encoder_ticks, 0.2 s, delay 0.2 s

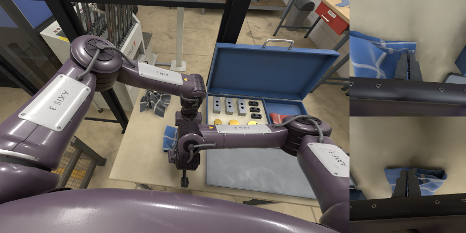R joints 63 17 -98 113 -82 -54 171, 356 9 31, 41 9 -91, -22 98 0, 2. L joints 93 1 -123 75 -60 16 -7, 469 -7 24, -10 1 -100, 11 -99 -2, 3. Torso joints 769. Base. Head 7 56. Camera 127 8 648, 56 7 -83, 12 -99 0
2764,2242,938,3332,1118,1428,3995,2,3101,2054,644,2901,1368,2229,1964,3,769,0,0,2048,2127,2680

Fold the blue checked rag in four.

2789,2237,920,3335,1128,1461,4007,4,3100,2050,643,2884,1366,2239,1960,5,768,0,0,2048,2126,2680
